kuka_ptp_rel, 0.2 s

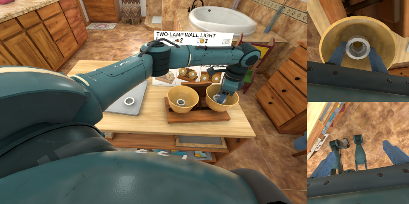R joints 110 52 -85 124 -68 100 -105, 340 -180 284, 0 0 -100, 0 -100 0, 110. L joints 82 7 -86 54 82 -88 147, 578 40 102, 1 0 -100, 98 18 0, 53. Torso joints 348. Base. Head 38 49. Camera 91 48 512, 52 40 -75, 61 -79 0

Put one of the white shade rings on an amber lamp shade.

R: PTP_REL {A1 0.03, A2 -0.04, A3 0.01, A4 0.02, A5 0.02, A6 0.01, A7 0.06}
L: PTP_REL {A1 -0.66, A2 0.11, A3 0.45, A4 0.13, A5 -0.70, A6 0.24, A7 7.13}
L: GRIP(42.9)
